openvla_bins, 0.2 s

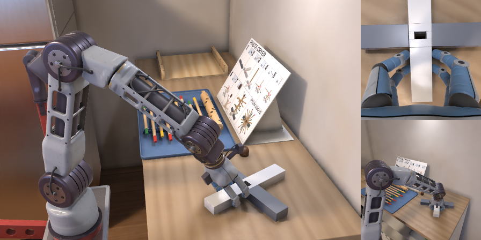R 149 209 1061, 39 68 63, 55 38 -75, 43, tips 18 -29 146, 18 30 147, -18 30 147, -18 -29 146. Camera 722, -4 -88 -48

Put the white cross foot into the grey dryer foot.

128 122 124 128 128 128 103 128 123 128 128 134 128 128 133 128 128 122 128
